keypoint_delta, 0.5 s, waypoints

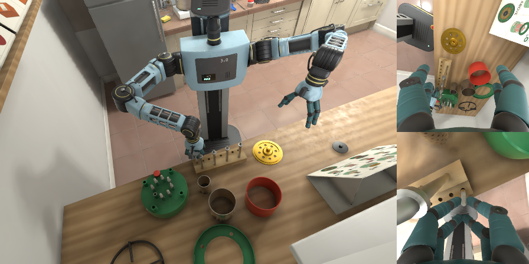R -84 846 545, 1 100 6, -99 0 12, 6, tips 18 -9 132, 19 13 132, -19 5 132, -19 -7 132. L 327 600 548, -17 98 -11, 53 0 -85, 112, tips 19 66 131, 19 -66 131, -19 -66 131, -19 66 131. Base. Camera 1650, -7 78 62, 100 9 0

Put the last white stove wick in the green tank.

R538430528498499489516499503t500510495i500483492m500482490r500517491 L500500500 B500500500
